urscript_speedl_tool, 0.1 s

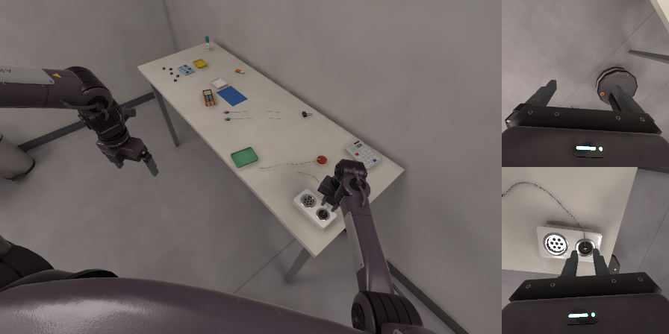R 281 728 368, 0 100 0, 77 0 -63, 28. L -349 553 407, 0 100 0, 97 0 -24, 110. Base. Camera 1619, 0 80 60, 100 0 0

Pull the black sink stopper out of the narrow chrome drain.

speedl(in_tool([0.003, 0.002, 0.057, 0.00, 0.00, 0.00]), a=5) # right
rq_move(190) # right
speedl(in_tool([0.003, 0.001, 0.001, 0.00, 0.00, 0.00]), a=5) # left
rq_move(0) # left
set_base([0.000, 0.000, 0.00])
